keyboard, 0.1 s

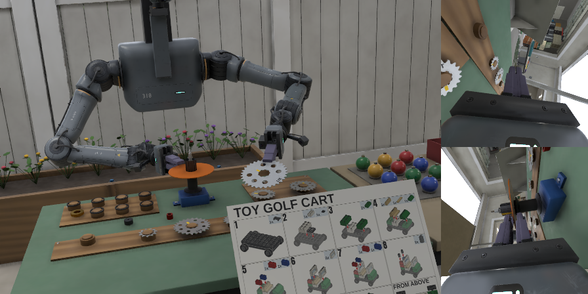R -165 480 1469, 61 -1 -80, 0 100 -1, 13. L 113 437 1333, -29 30 -91, -9 -95 -29, 1. Base. Camera 581, -2 28 96, 100 6 0

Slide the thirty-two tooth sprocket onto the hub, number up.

R> w1 L> a13 r10 w9 k1 e2 j1 x1
